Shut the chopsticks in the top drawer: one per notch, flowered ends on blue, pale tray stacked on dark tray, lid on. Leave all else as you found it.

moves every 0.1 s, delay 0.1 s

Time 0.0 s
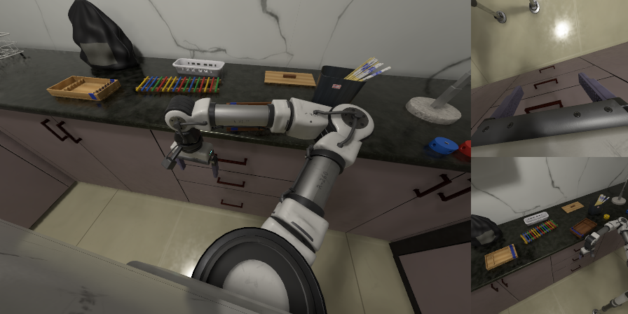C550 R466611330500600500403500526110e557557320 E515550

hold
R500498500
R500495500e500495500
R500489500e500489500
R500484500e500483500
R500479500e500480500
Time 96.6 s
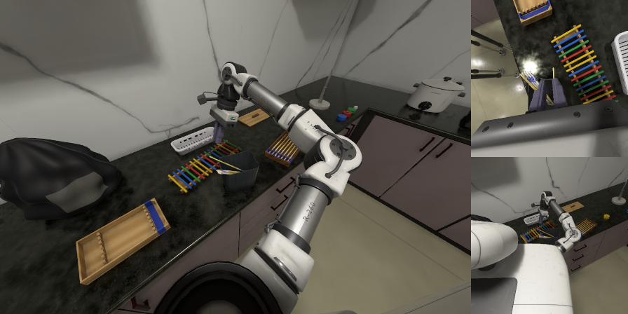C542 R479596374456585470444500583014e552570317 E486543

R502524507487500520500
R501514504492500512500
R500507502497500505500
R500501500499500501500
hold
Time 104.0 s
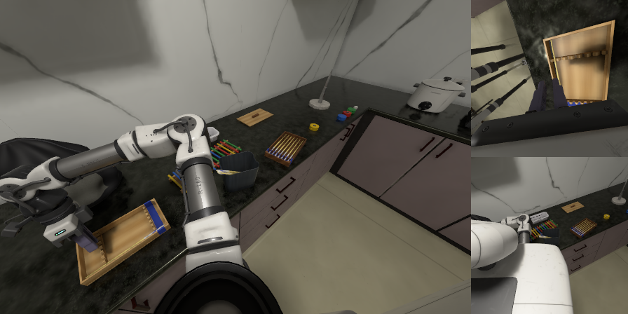C542 R402616296520596478435530570014e475554334 E486543

R541462533501497501500
R542465534501497501500
R543469535501497502500
R545471536502497502500
R547475538502497501500
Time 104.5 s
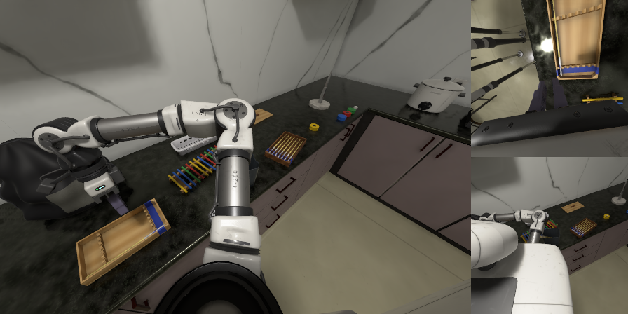C542 R422600312517597481431525568014e503547333 E486543

R548479538502497501500
R548483539502497502500
R549485540502497502500
R549488540502497502500
R549491540502497502500
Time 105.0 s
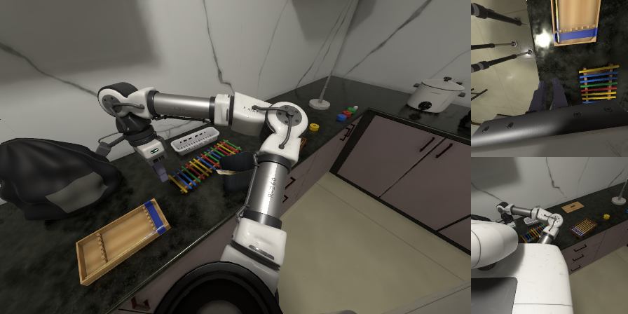C542 R448591333514598485426520565014e529548326 E486543

R550494541502496502500e538496478
R551496541502496502500e534491476
R550496540502497502500e530499480
R546498538502497502500e525506485
R536500530501498502500e517499487
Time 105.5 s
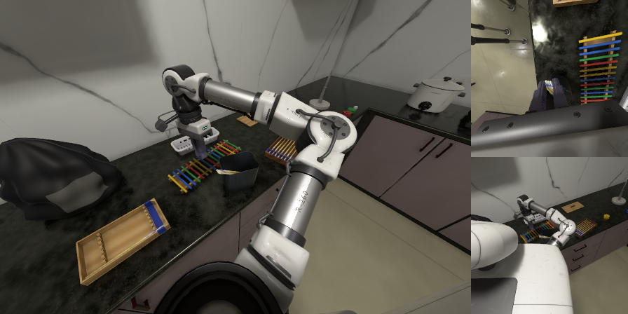C542 R475588355509599489421514560014e546548316 E486543

R525500520501498501500e510491488
R513499511e504491492
R506500505
hold
hold
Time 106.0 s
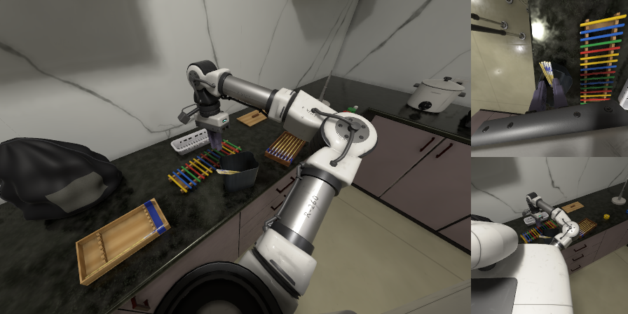C542 R481588360509599490421513559014e548546313 E486543

hold
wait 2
R502513503491502507500
R505526506481503515500e506527507
R508536509474504520500e505531508
R508536509473505521500e501528509
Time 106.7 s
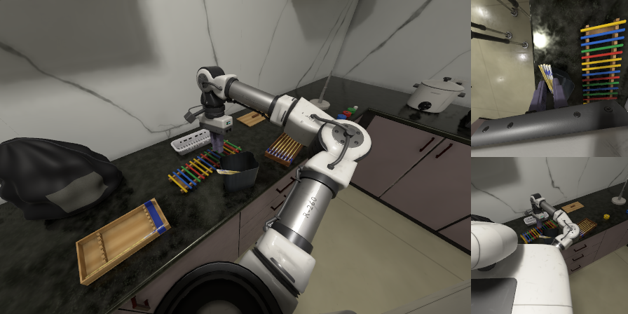C542 R482597362491594467420513559014e550554315 E486543

R506531508476504518500e497526510
R505523506481503514500e495517508
R504513504489502509500e496510506
R502506502495501504500
hold
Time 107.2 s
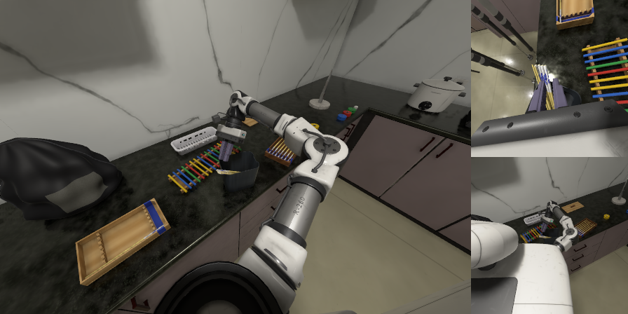C542 R485608365470577443421513559014e548563319 E486543

hold
hold
R498502496494495494500e484489509
R495504492488489489500e467482518
R493506489486487487500e461484521
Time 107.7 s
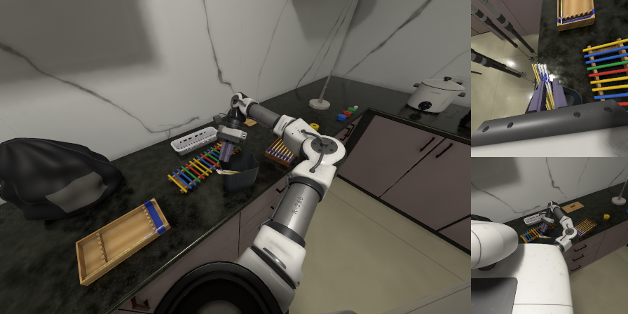C542 R484609363480573435418524552014e542560323 E486543

R494508488488488488500e466488516
R497508488493493493500e481491508
R499508489497497498500
R500507491
R500506494500500500486
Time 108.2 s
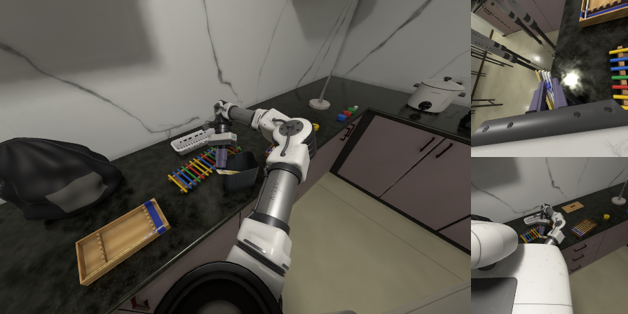C542 R482613357495566425416538538014e534556327 E486543

R500504497
hold
hold
hold
hold
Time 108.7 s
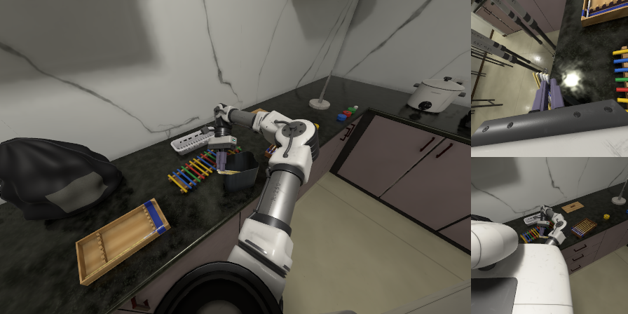C542 R482614357495566425416538539006e535557326 E486543

hold
hold
R493489494501502501500
R485477488504504503500
R475466480511510508500
R468463477518515510500e535469465
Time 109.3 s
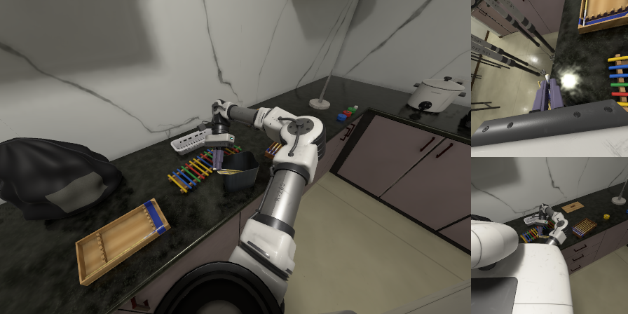C542 R475604351484573434418527550006e540550321 E486543

R469469478528514503500e535475463
R474478483535511492500e526483470
R479486488537510484500e513487481
R481489491534513482500e500490494
R478494493520525485500e491503510
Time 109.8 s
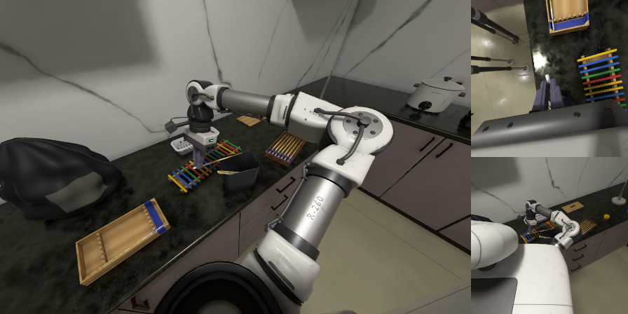C542 R463595343490598485432504573006e549540309 E486543

R475497494506537491500e484517523
R474501495498544495500e482521526
R474503495496546497500e481510519
R474504494495546499500e483505514
R473505495495546500500e484500510
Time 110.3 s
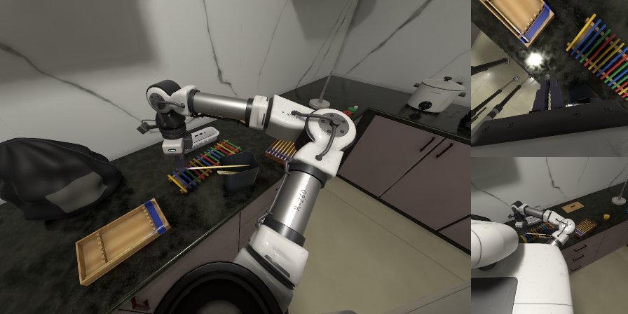C542 R450595340494599492501509600006e541546319 E486543

R473507495495546500500e486505511
R473509495495546501500e488504509
R473512495495546502500e490500506
R473514496496546503500e491506507
R472518496496547504500e492507507
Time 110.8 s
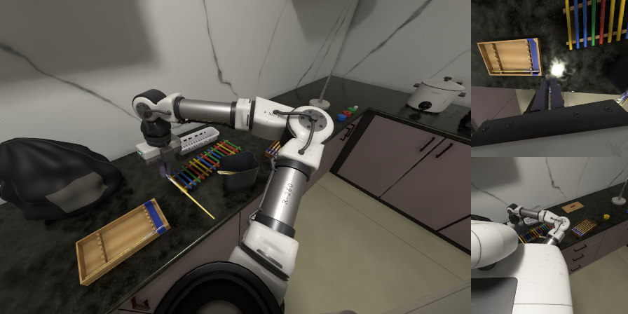C542 R436600338484598492574517566006e534548324 E486543

R472522496497547504500e491500505
R473525497497546504500e489498505
R473528497498546505500e487505508
R473534498499546506500e483504509
R474539498500546506500e477502510
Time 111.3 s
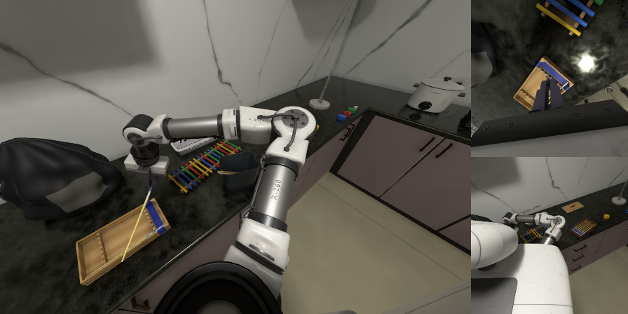C542 R420617336474596507594527481006e527549327 E486543

R475543498501545505500e471513515
R476545498501544505500e464519517
R481539498501536504500e466516514
R487528499501526503500
R493515499501516502500
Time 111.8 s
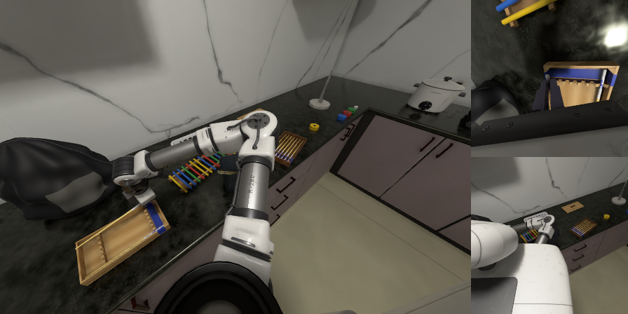C542 R410636335478594525563534430006e511556335 E486543

R497507500500508501500
hold
hold
hold
R499508501
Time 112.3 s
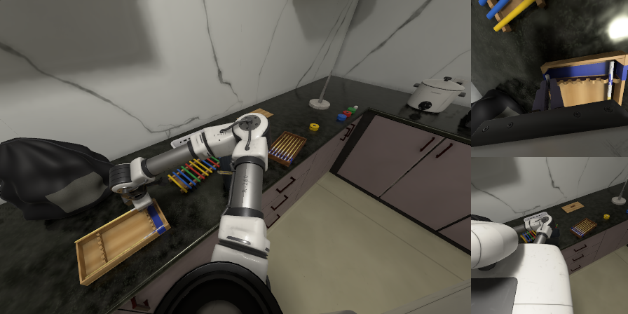C542 R409637335478594526560534428006e509557335 E486543

R498516501500499500500
R498518501
R498513501
R499511502
R499510501500500500510
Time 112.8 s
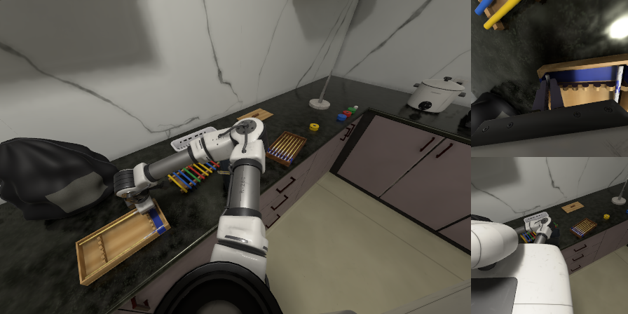C542 R409644336478594526561534428006e507562336 E486543

R499506501500500500504
hold
hold
hold
hold
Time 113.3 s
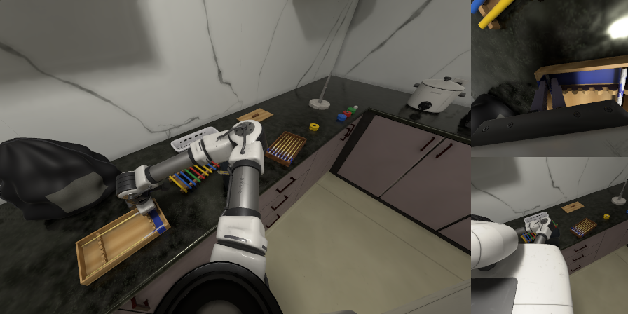C542 R408646336478594525561534428010e507563337 E486543

hold
hold
R502487499
R505472497501498500504
R511458499500489499500
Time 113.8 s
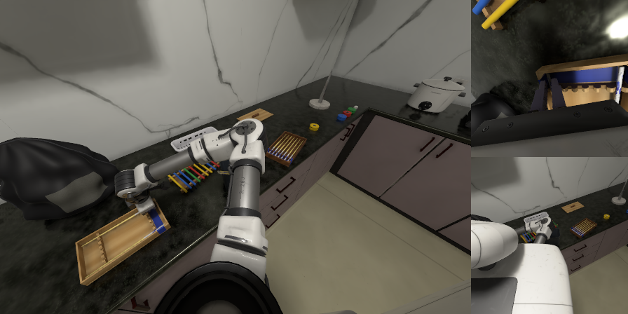C542 R409640336478594526562534429010e509559336 E486543

R517452502500478499500
R524449506499468498500
R529450508499460497500
R531453509500456497500
R532456510500455497500e534510488
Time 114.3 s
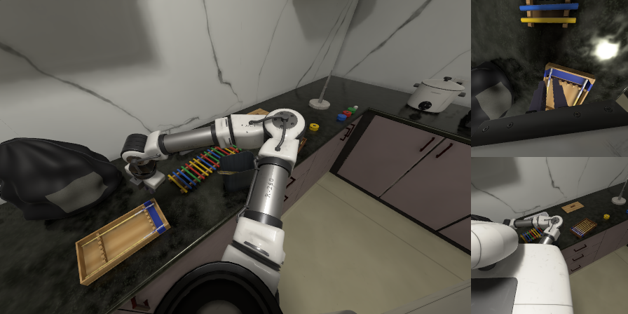C542 R424612339471595508594530483014e530552327 E486543

R533461510500455497500e525514492
R533466511501455497500e517514495
R534472511501454497500e511512497
R534475510502454497500e506510499
R535479511502455497500e504509500
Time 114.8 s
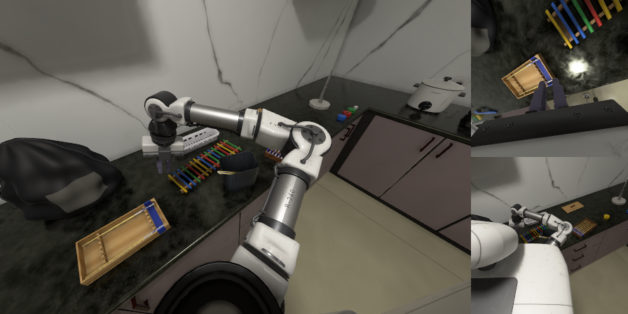C542 R441596344478597488577525558014e539558324 E486543

R535482512503455497500e502508501
R535486512503454498500e503496497
R535489512503454498500e506479490
R536491512503455499500e507478489
R536492513503455500500e508483489
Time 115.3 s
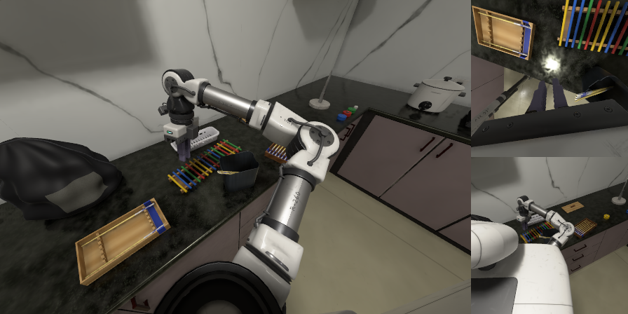C542 R460589351493598481510520598014e542554321 E486543

R535495514503454500500e508484489
R535497514503454500500e509490490
R534497513503455501500e510492489
R533498513502456502500e512496489
R528499511502463501500e510497491
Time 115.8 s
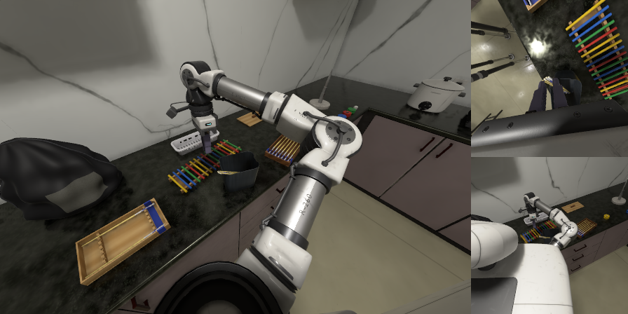C542 R478587358505599485436514576014e547549315 E486543

R520500508501473501500e508492490
R511500505501484501500e504490492
R505500502500493500500
R501500501500498500500
hold
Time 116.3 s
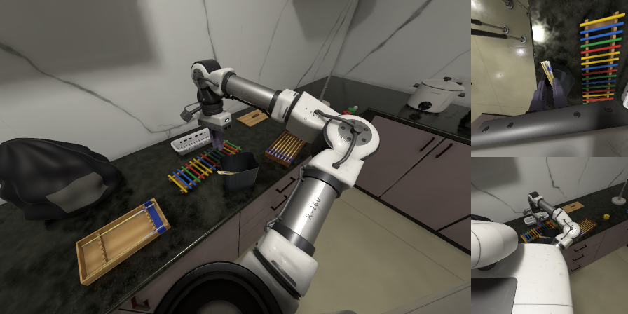C542 R482588360506599488422513562014e549547312 E486543

hold
hold
R504513501491501507500
R508526503481503515500e508523503
R511536505474504520500e508524502
R511535505473505521500e505528505
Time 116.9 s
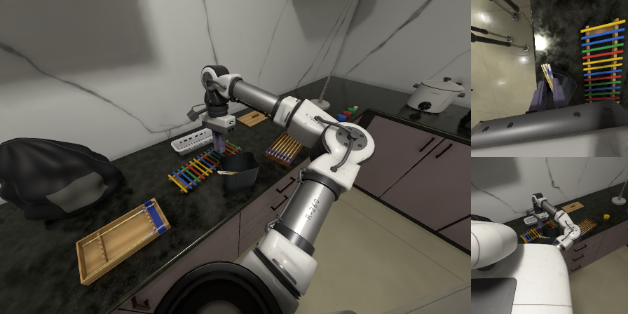C542 R484594360493595470422513561014e552554313 E486543

R509530504477504519500e501524507
R508524504482503515500e499521507
R505514503489502509500
R502506501495501504500
R500501500
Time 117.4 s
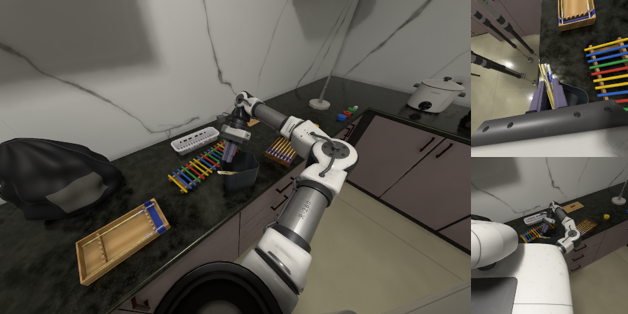C542 R488607362467575443422513561014e552564316 E486543

hold
hold
R497503489500502503500
R494506479500503506500
R494509479
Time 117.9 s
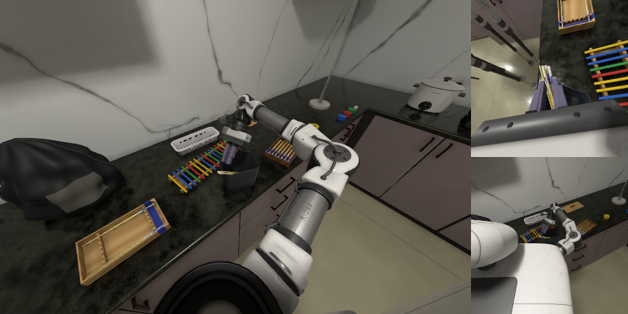C542 R487609357462573443423509563014e556566313 E486543

R493509486501501502500
R494510491
R496507494
R498504497
hold
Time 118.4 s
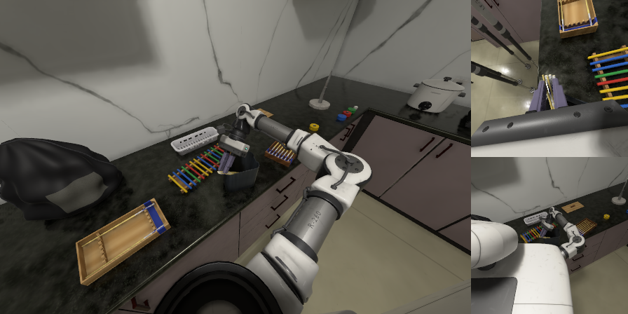C542 R484612353461573444423508564014e559569311 E486543

hold
R500500500500500500486
hold
hold
hold
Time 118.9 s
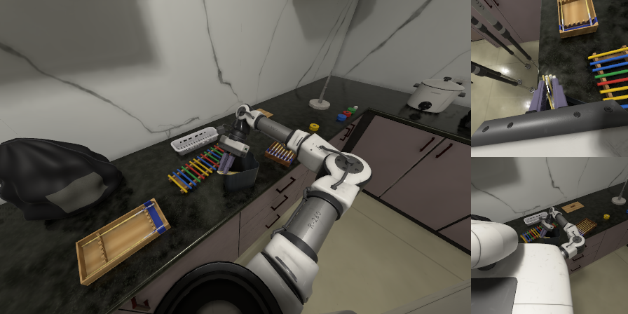C542 R484612353461573444423508564003e559569311 E486543

hold
hold
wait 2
R495489495
R488477489500501500500e501485496
R480465481502502501500e504478491
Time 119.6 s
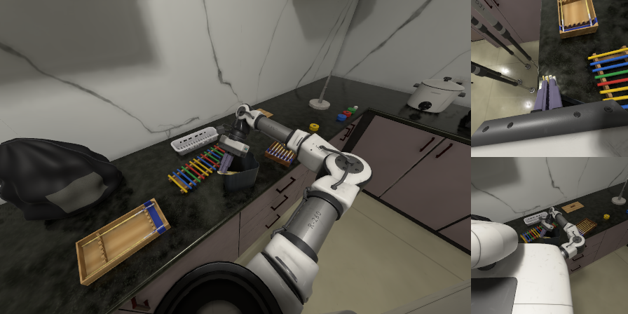C542 R482608351461573444424507564003e559566310 E486543

R475460475506503500500e506472486
R476466476516503491500
R480477480525502481500e496453485
R483486484530501475500e490465494
R482490486530501475500e484480506
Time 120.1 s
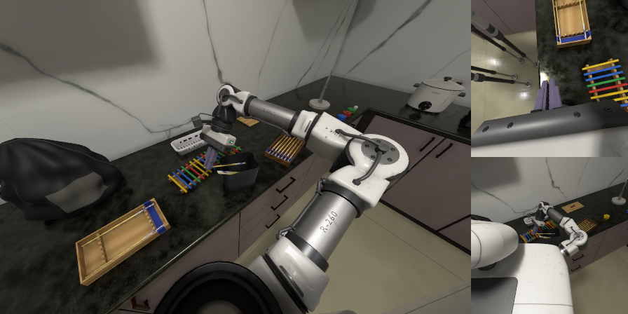C542 R471593340478594474427502568003e558547304 E486543

R470494480522501482500e476493521
R455497472512502490500e468497530
R447502467505502496500e460503536
R445505466502502498500e456501534
R445508465e450506535
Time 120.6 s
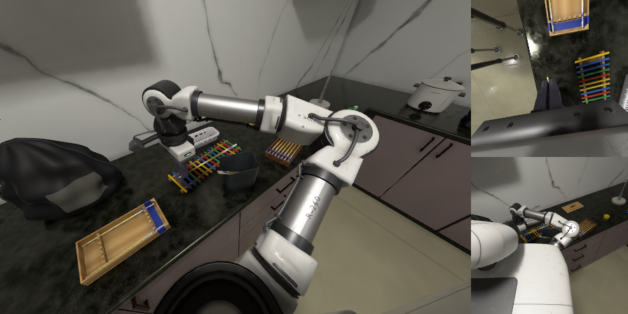C542 R449592326497600497429500571003e541545318 E486543

R445510465500502500500e446502530
R446514465500502500500e442509529
R447518467501502500500e439509524
R448524467501502500500e438506518
R450528468
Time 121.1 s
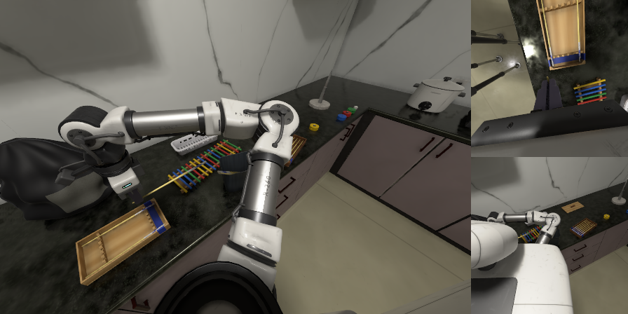C542 R420601308498600498432500573003e510547332 E486543

R452532470501501499500
R454536472
R457540473501501500500
R459543475500502500500
R461545477500502500500
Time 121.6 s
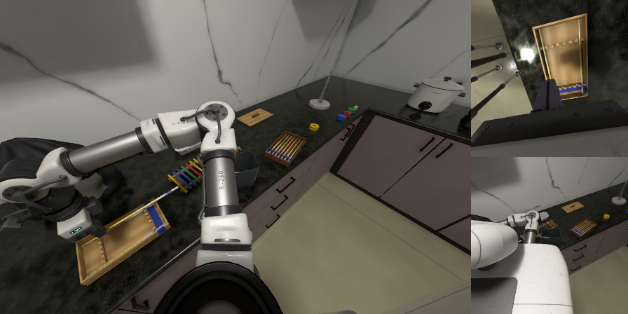C542 R399618294500600499433500574003e478552334 E486543

R464545479
R473536483501501500500
R482525489
R490513495
R495506499
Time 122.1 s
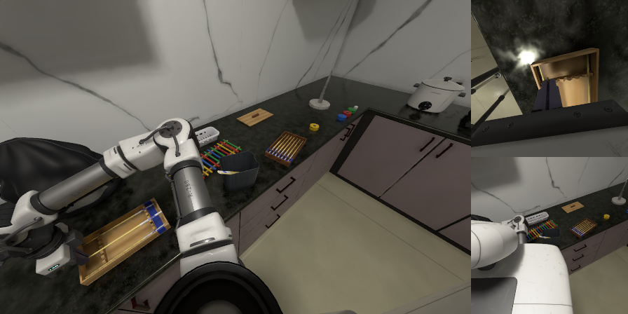C542 R384636284501600500434500576003e460560331 E486543

hold
hold
hold
R500509498
R500517497500499500500
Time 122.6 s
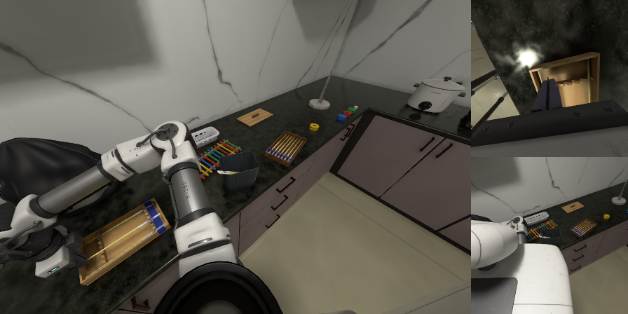C542 R384638284500600500435500576003e460561331 E486543

R500519498
R500514499
R500512500
R500510500500500500510
R500506500500500500507
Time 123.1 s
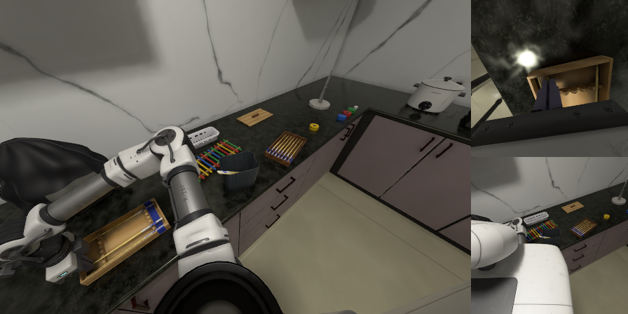C542 R384646283501600500434500575003e458565331 E486543

R500502500
hold
hold
hold
hold
